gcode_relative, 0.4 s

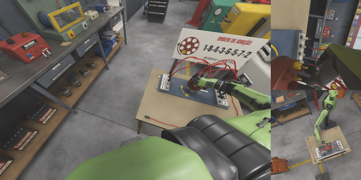R 415 -610 162, 87 -21 -45, 26 96 4, 5, tips 15 33 124, 16 61 126, 7 45 63, -11 43 55. Base. Head -18 56. Camera 118 -23 699, 53 -17 -83, -31 -95 0

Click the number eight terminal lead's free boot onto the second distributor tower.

G91 G1 X-0.3 Y0.7 Z8.8 A0.0 B0.0 C1.5 S8.8
M100 (thumb) -0.1 -2.8 0.1
M100 (index) 0.1 1.8 0.1
M100 (middle) 0.0 0.0 2.1
M100 (ring) 0.0 -2.0 4.1
